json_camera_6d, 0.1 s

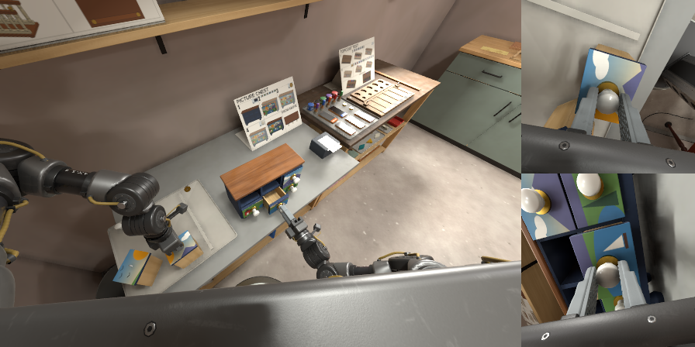R 94 154 762, -53 -69 50, -1 59 81, 26. L -286 240 615, 0 59 80, 69 58 -43, 26. Base. Camera 795, 0 -59 -81
{"right": {"position": [0.094, 0.154, 0.762], "rotation": [0.851, -0.417, 0.320, -0.014, 0.590, 0.807], "gripper": 0.026}, "left": {"position": [-0.286, 0.240, 0.615], "rotation": [0.727, -0.552, 0.409, 0.687, 0.584, -0.432], "gripper": 0.026}, "base": [0.000, 0.000, 0.000]}

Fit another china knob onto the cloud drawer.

{"right": {"position": [0.074, 0.130, 0.777], "rotation": [0.837, -0.435, 0.333, -0.014, 0.590, 0.807], "gripper": 0.000}, "left": {"position": [-0.285, 0.244, 0.617], "rotation": [0.979, -0.164, 0.125, 0.206, 0.788, -0.581], "gripper": 0.000}, "base": [0.000, 0.000, 0.000]}
